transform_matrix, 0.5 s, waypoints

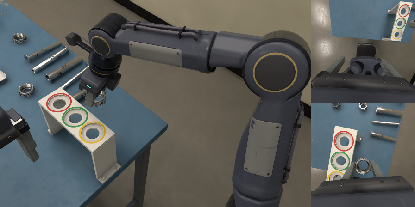R 532 -201 181, 25 7 -97, 29 -96 0, 47. L 365 97 398, 0 0 -100, 0 -100 0, 110. Base. Camera 135 79 749, 36 -51 -78, -75 -66 8
right matrix: 0.926 0.287 0.245 0.532 0.278 -0.958 0.074 -0.201 0.256 0.000 -0.967 0.181; gripper: 0.047
left matrix: 1.000 0.000 -0.002 0.365 0.000 -1.000 0.001 0.097 -0.002 -0.001 -1.000 0.398; gripper: 0.110
base: 0.000 0.000 0.000

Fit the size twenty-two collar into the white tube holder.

right matrix: 0.965 -0.063 0.254 0.530 -0.061 -0.998 -0.015 -0.152 0.254 -0.001 -0.967 0.204; gripper: 0.037
left matrix: 1.000 0.000 -0.001 0.365 0.000 -1.000 0.001 0.097 -0.001 -0.001 -1.000 0.398
